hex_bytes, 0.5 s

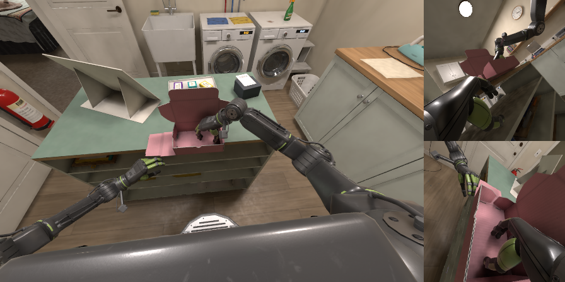R -20 535 391, 0 100 1, -96 0 29, 51, tips 15 14 125, 24 80 126, 7 80 125, -10 41 66, -21 40 59. L -246 622 282, 64 58 50, -46 81 -36, 46, tips 15 -16 124, 23 -77 125, 6 -77 125, -9 -40 66, -21 -39 59. Base. Head -6 55. Camera 1403, 0 82 58, 100 0 0

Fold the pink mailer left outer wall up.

8008008008008008007B87F68017F37FD7F47F48008008008008008008008008007EE7F3816800800800863800800800800800800800800800800800800800800800800800800800800
